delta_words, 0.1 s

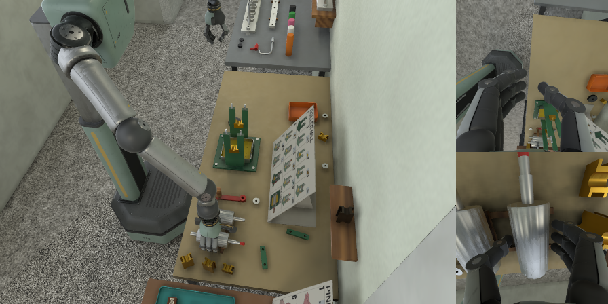R -114 1242 565, 0 100 -1, -22 -1 -98, 65, tips 0 -42 145, 23 41 146, 0 40 146, -23 41 146. L -99 953 1448, 0 100 -1, 99 0 -15, 20, tips 0 20 145, 23 -18 147, 0 -18 147, -23 -18 147. Base. Camera 1277, -4 78 62, 100 5 0

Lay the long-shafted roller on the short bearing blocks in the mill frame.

R down 1 close 15t500509500i500491500m500491500r500491500 L right 0 open 1t500500500i500500500m500500500r500501500 B500500500
